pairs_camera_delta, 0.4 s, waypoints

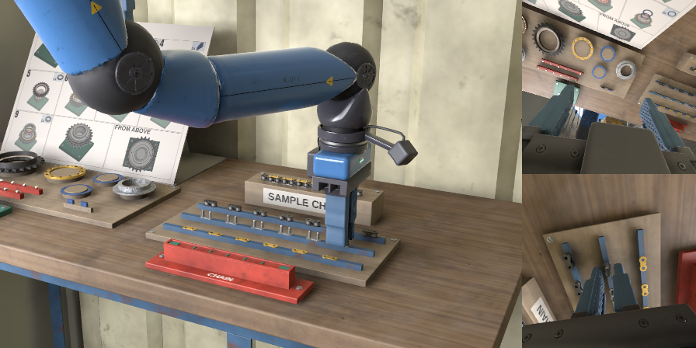R 109 81 987, 0 95 31, -45 28 -85, 16. L -265 -250 1164, 0 95 31, 95 10 -29, 94. Base. Camera 420, 0 -95 -31

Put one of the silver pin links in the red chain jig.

R: position x=+0 y=+0 z=+0 grip=-16 | L: position x=+0 y=+0 z=+0 | base forward=+0 left=+0 turn_left=+0.0
